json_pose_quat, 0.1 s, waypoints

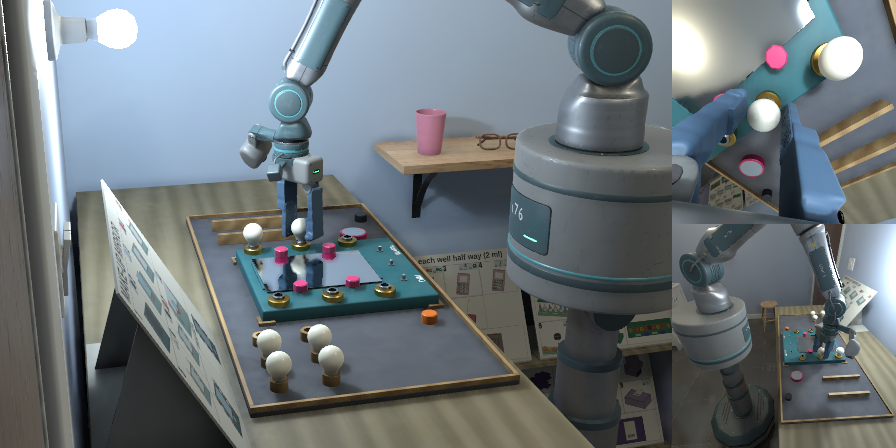R 544 -200 64, 0 0 -100, 56 -83 0, 45. Base. Camera 949 1399 663, -28 -90 -34, -96 29 1
{"arm": {"position": [0.544, -0.200, 0.064], "rotation": [0.001, -0.957, -0.290, 0.001], "gripper": 0.045}, "base": [0.000, 0.000, 0.000]}

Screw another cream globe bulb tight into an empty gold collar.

{"arm": {"position": [0.553, -0.187, 0.064], "rotation": [0.001, -0.814, -0.581, -0.002]}}
